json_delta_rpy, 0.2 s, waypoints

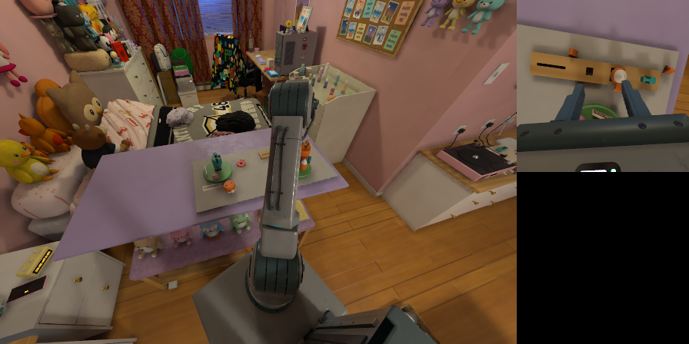R 512 -478 146, 30 -13 -95, -9 -99 10, 51. Camera -12 103 680, 55 -40 -73, -59 -81 0

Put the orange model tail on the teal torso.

{"arm": {"position": {"x": -12.6, "y": -43.0, "z": -35.7}, "rotation": {"roll": 6.0, "pitch": 0.7, "yaw": 1.8}}}
